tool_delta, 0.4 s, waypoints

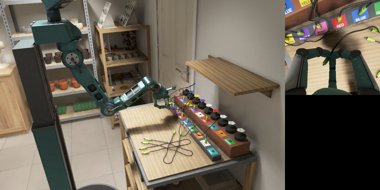R 111 705 1288, 31 95 6, -49 21 -84, 3, tips 0 -15 137, 3 2 137, -10 6 135. Base. Camera 808, -2 43 90, 100 5 0

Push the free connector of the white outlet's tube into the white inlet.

R583480469527541467497t500504497i495497496m501499499
